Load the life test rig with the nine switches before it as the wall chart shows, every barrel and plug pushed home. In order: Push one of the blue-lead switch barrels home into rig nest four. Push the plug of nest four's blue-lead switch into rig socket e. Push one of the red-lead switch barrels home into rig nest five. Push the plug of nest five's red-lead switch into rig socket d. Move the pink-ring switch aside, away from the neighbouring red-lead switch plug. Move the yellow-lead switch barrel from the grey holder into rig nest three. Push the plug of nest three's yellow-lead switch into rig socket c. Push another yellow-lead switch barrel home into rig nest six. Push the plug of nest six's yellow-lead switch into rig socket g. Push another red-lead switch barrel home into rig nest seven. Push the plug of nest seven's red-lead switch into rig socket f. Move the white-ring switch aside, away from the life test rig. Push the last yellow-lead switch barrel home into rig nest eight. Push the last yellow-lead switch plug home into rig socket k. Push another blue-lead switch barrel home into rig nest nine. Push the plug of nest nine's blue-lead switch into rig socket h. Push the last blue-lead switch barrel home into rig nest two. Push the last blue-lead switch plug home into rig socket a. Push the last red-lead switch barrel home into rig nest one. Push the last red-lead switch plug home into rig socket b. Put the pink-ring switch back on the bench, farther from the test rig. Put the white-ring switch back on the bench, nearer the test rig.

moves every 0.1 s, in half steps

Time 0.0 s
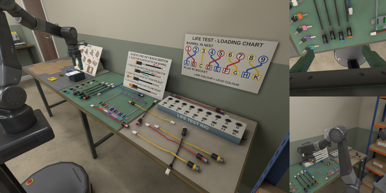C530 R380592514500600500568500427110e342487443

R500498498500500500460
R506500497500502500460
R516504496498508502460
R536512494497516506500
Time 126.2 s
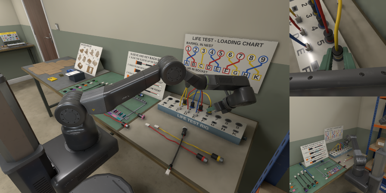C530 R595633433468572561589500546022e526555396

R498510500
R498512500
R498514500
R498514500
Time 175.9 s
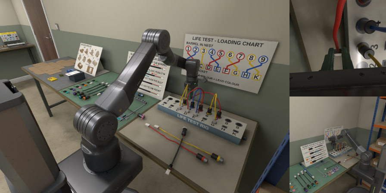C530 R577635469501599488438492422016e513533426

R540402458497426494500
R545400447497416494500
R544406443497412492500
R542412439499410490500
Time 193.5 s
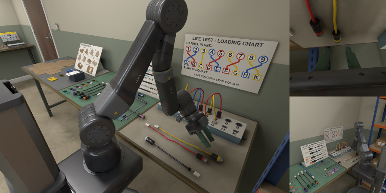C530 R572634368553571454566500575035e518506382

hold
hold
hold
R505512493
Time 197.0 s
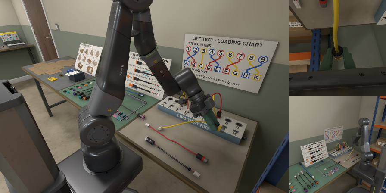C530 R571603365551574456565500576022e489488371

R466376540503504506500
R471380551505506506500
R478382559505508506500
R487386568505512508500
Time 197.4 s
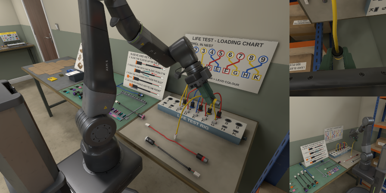C530 R565577375547577457568499573022e470483365

R492392575507514509500
R495404585509518509500
R494414591509520509500
R497428599511524509500
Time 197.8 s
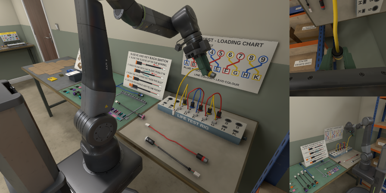C530 R563557393537583457576500565022e469483368

R499440603513526511500
R509456602515528512500
R518472597517526512500
R533488583519522510500
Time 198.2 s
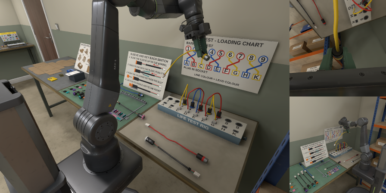C530 R564547414521590462587500549022e479487381

R548498569521518510500
R562508550523514510500
R574516532525510511500
R584524515527506511500
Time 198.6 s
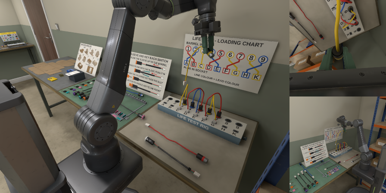C530 R577548427510596475592500540022e494495391

R593532502530500513500
R593540490532496513500
R590544480531494511500
R580546473527494509500
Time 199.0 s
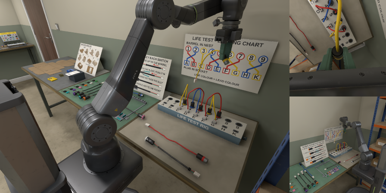C530 R597556426501600497591501542022e511505391

R567548473521494508500
R554548474513494505500
R542548479506496501500
R531556485500498500500
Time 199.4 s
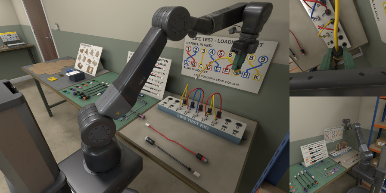C530 R610567420496600508589500545022e523513389

R521570490496498498500
R513588495
R508602497500500498500
R504600498508502501500
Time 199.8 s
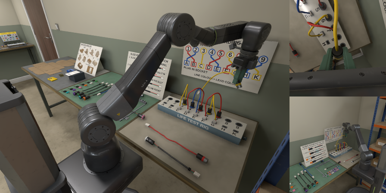C530 R614586419496600506589500546022e527517390

R500592498515500506500
R498582498523500512500
R496574498532500517500
R498568496543500522500
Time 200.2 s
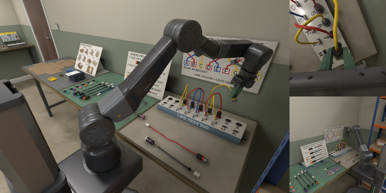C530 R614605419488597522589500546022e533522387

R499566494549500525500
R501564490551500525500
R501560490547502521500
R501554492536500516500
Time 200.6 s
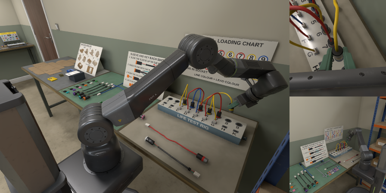C530 R615619417473580553589500546022e545534377

R501548494526500513500
R499536494515500508500
R498524496
R498508498
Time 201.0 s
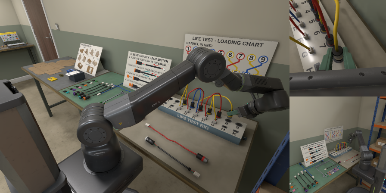C530 R615628416468571563589500546022e551543374

hold
hold
hold
hold
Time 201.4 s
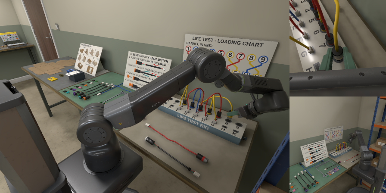C530 R615628416468571563589500546022e551543374

R496498500
hold
R496496500502500500500
hold
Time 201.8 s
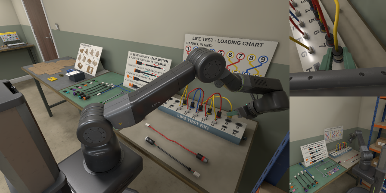C530 R615628416468571563589500546022e551543374

hold
hold
hold
R498500500
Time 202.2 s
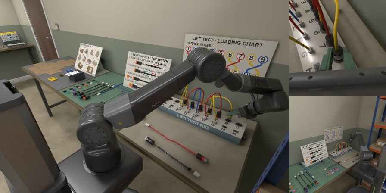C530 R615628416468570563589500546022e551543374

R496504500
R496508498
R496508498
R498508500
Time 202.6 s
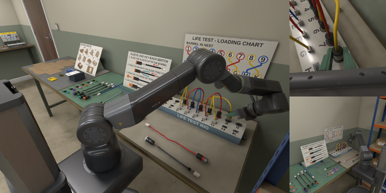C530 R615630416467570563589500546022e551544374

R498506500
R498506500
R498508500
R498508500
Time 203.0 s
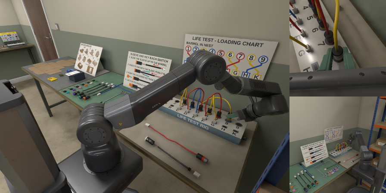C530 R615633416467570563589500546022e552545374

R498508500
R498508500
R498510500
R498512500500500500500
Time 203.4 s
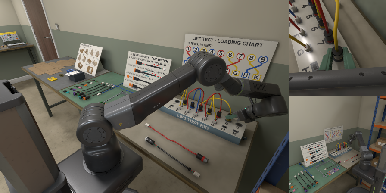C530 R615634416467570563589500546022e552546374

R498514500
R498514500
R498516500
R498518500
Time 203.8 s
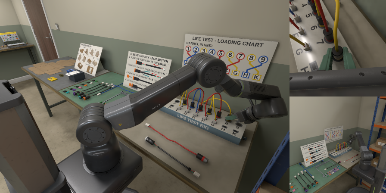C530 R615636416467570564589500546022e553548374

hold
hold
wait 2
R496502500
R496498500498500500510
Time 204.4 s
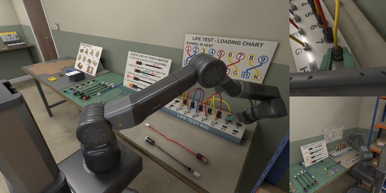C530 R615636416467570564589500546022e553548374

hold
hold
hold
hold
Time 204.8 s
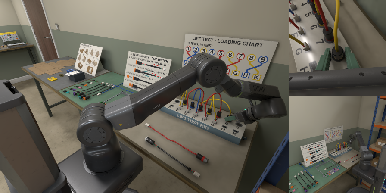C530 R615636416467570563589501546032e553548374

hold
hold
hold
R501488494
R505474487
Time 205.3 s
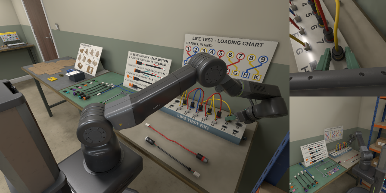C530 R616634415467570563589501546032e553547374

R510452479500504498500
R516434478498508498500
R519428494492518497500
R524432516483530496500
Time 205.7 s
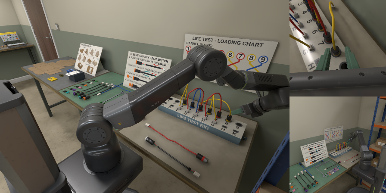C530 R620621413474573563593501537032e550540372

R529446543475548495500
R533460561467564495500
R527472567464572500500
R521480564462576504500
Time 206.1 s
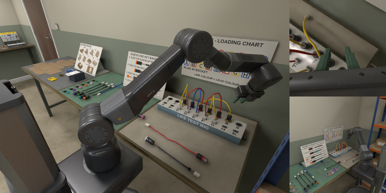C530 R626614425502587549599504490032e540528381

R510486551465576508500
R496486541469576511500
R483486528473578515500
R470488519478580518500
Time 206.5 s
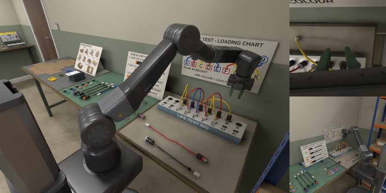C530 R625611433513596523577505437032e533525393

R457490511482584522500
R449492508488588523500
R443496512492590523500
R440500521496590523500
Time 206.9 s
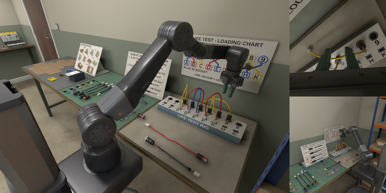C530 R614610436506599509522507403032e528523398

R443508530500590522500
R444516542504590522500
R447524554508590519500
R450530564510590515500
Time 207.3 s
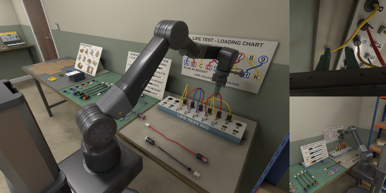C530 R603614446498599512456509411032e525523403

R454542573513592513500
R458554577513588511500
R467560566511570507500
R477560551510550503500
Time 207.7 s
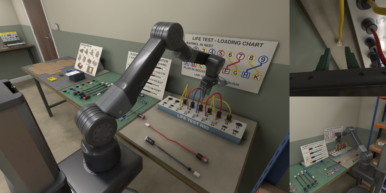C530 R595626461500598520414511450032e522525409

R487548530506528501500
R493532513502512500500
R496514504
R498502500502500500500
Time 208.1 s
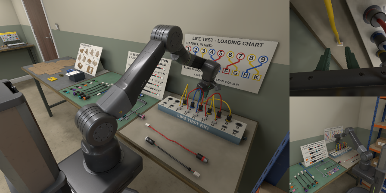C530 R594632464502598522410511459032e523528412

hold
hold
R489510509
R480524520502502500500
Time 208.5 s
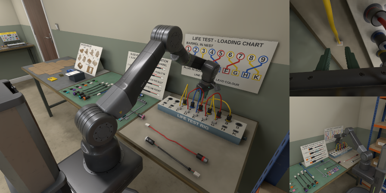C530 R593634465502597523410511459032e523528412

R482536520
R491536511502502500500
R496534504
R500530500
